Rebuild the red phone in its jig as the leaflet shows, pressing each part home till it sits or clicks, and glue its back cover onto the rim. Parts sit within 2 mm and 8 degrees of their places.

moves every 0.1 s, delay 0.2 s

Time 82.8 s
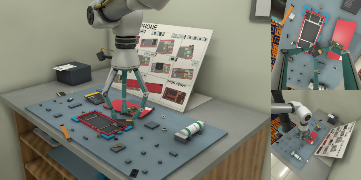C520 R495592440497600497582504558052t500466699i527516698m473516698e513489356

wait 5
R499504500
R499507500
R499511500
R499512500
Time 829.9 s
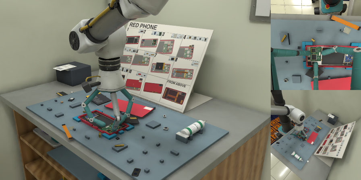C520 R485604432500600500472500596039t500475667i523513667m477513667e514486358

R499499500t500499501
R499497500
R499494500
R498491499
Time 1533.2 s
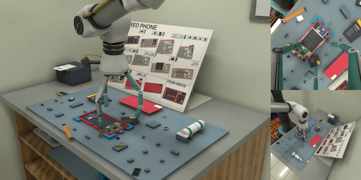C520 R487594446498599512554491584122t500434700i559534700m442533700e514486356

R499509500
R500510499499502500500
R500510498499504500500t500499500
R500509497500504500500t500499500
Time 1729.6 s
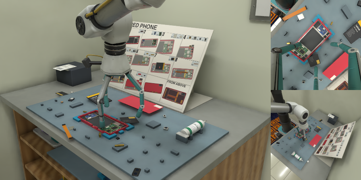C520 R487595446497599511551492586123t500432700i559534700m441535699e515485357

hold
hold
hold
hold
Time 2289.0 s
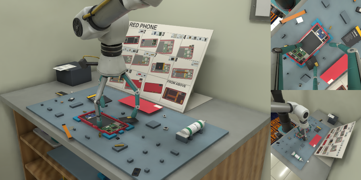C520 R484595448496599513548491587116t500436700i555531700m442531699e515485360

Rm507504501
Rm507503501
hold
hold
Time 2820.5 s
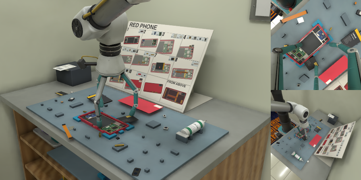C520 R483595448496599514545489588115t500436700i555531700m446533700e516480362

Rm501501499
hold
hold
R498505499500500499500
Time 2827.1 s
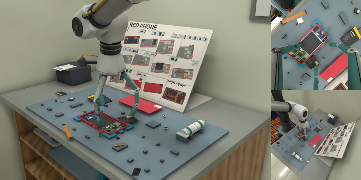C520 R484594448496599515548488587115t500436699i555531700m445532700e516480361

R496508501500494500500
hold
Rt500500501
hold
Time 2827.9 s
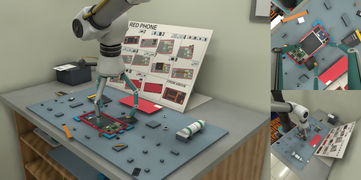C520 R483596448496599514543490590115t500436699i555531700m444532699e516481363

hold
Rm500500501
hold
hold
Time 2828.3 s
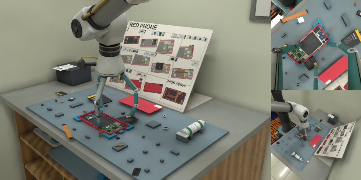C520 R483595449497599514543489590115t500435699i555531700m445532699e516481363

hold
Rt500502501
hold
Rm500500502
Rm500500502
Rt500502500
R499507498
R500502498501503502500m500501501
R501497497501505502500e501495497
R501496497501505502500
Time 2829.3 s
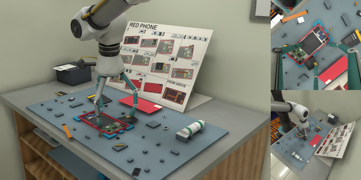C520 R483595448497599514543489589115t500435700i555531700m445532700e516481363

hold
Rt500499500m499499499
hold
hold
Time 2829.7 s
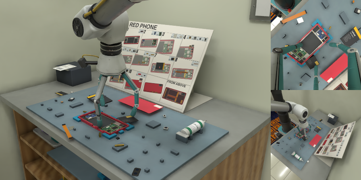C520 R484594448496599515548489587114t500437700i555531700m445533701e516479361

R498504500500500499500
R498509500
R497510501500497499500
R496508502500495500500
R496507501500495500500
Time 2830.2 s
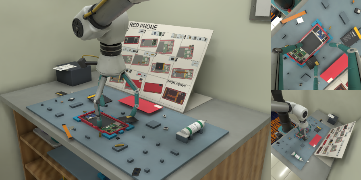C520 R484595448496599515548489587115t500436700i555531700m444532700e516480361

R497506500500497500500
R498506500
Rm501500500
hold
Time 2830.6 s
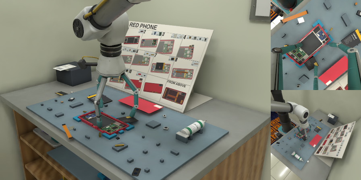C520 R483596448495599513543490590115t500436699i555531700m444532699e516480363

hold
hold
Rm502501501
hold
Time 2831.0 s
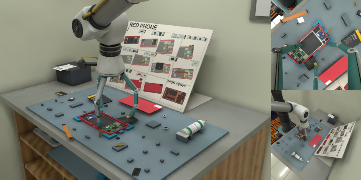C520 R483596449496599513543490590116t500435700i555531700m444531699e516480364

Rt500502500
Rm502502502
hold
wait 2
Rt500502501
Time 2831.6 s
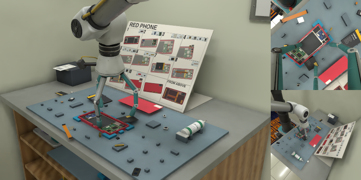C520 R483595449497599514544489589116t500435699i555531700m444532700e516480363

Rm502502501
Rt500503501
R499506499
R500501498501502501500t500503500
R501497497501505501500
R501496498
R500496498501503501500t500499500
Rm499499499
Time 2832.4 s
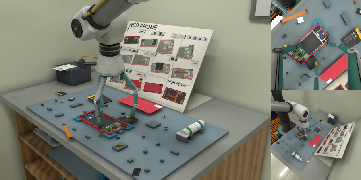C520 R484595448497599514547489588113t500438700i555531700m447534700e516480363

Rt500498500
R498500500m498499499
hold
R498503500
R498507500
R497510500500498500500
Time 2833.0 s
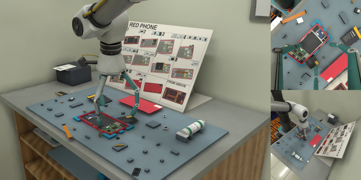C520 R484594448496599515548489587115t500436700i555531700m444532699e516480361

R496509501500495500500
R496507500500494500500
R496506500m501500500
hold
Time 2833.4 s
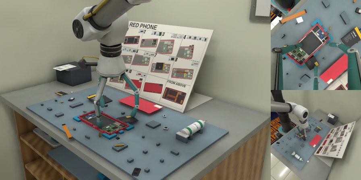C520 R484595448496599514546489588115t500436699i555531700m444532699e516480362

hold
hold
hold
hold
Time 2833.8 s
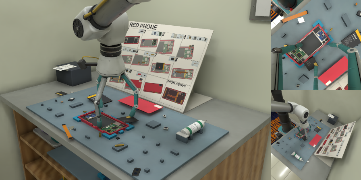C520 R483596449495599513543490590115t500436699i555531700m444532699e516480363

Rm501500501
hold
hold
Rm501500502
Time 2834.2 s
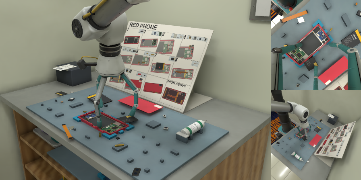C520 R483595449496599514543489590115t500436699i555531700m444532699e516480363

hold
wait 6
R499504498500501502500t500501501
R501499497500504502500
R501496497501506501500
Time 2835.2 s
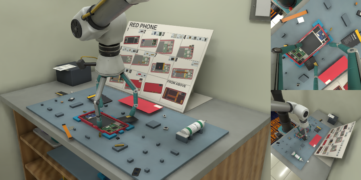C520 R483595449497599514543489590115t500436699i555531700m444532700e516480363

R501496497m500499500
R499497498
Rt500499499m499500499
hold
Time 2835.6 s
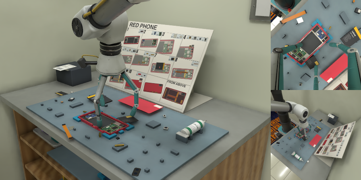C520 R484594448497599515548489587114t500437700i555531700m446532700e516480361

hold
R498505499
R497509499
R497510500500497500500
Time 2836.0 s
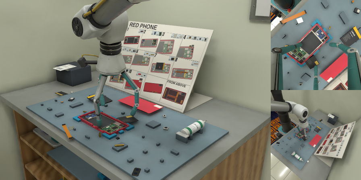C520 R484594448497599515548489587115t500436699i555531700m445532700e516480361

R496508501500494500500
hold
R497506500500496500500t500501501
hold
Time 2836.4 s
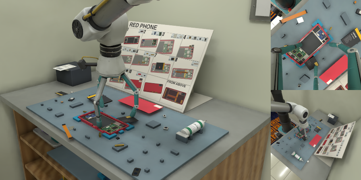C520 R483596448496599514545489589116t500435699i555531700m444532699e516481362

hold
hold
hold
Rm501500501
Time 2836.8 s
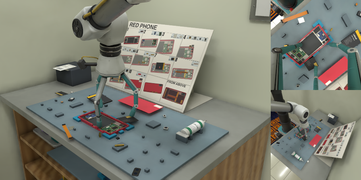C520 R483596449495599513543490590116t500436699i555531700m444532699e516480363

hold
Rm502500501
hold
hold
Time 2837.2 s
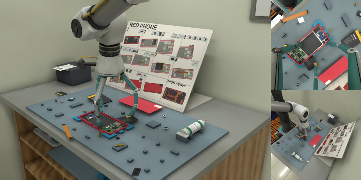C520 R483595449496599514543489590116t500435700i555531700m444532699e516481363

Rt500502501
hold
Rm502500502
Rt500502500
hold
Rt500503500
R499506499501500502500m502500501
R500502498501503502500e501497499
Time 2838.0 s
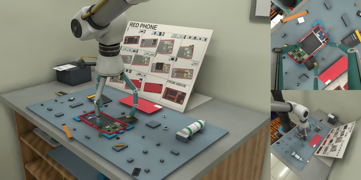C520 R483595449497599514543489590115t500435700i555531700m444532700e516481363

R501497497501506502500
R501496497
R500496498
R499498499500501500500t500498500m499499500
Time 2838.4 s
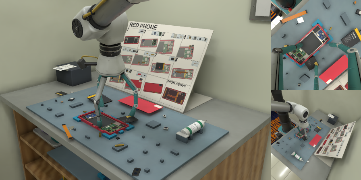C520 R484595448496599514546489588113t500438700i555531700m446533700e516480362

R498499500m499500499
hold
Rm499500499
R498503499
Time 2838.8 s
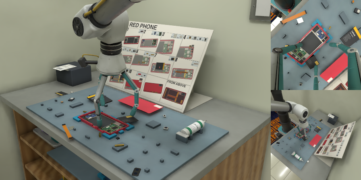C520 R484594448496599515548489587114t500436700i555531700m446532700e516479361

R498507499501500499500
R497510500500498499500
R496509501500495500500
R496507501500494500500
hold
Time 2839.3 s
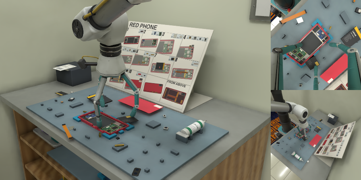C520 R484595448496599515548489587115t500436700i555531700m445532699e516480361

hold
hold
hold
hold
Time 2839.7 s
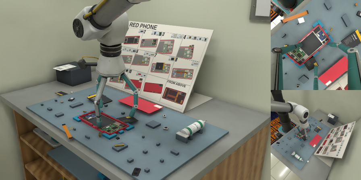C520 R483596448495599513543490590115t500436699i555531700m445532699e516480363

hold
hold
Rm500501501
Rt500501500
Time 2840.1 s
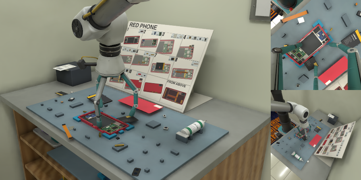C520 R483595449496599514543489590115t500435699i555531700m445532699e516480363

hold
Rm499501502
hold
hold
Rt500501501
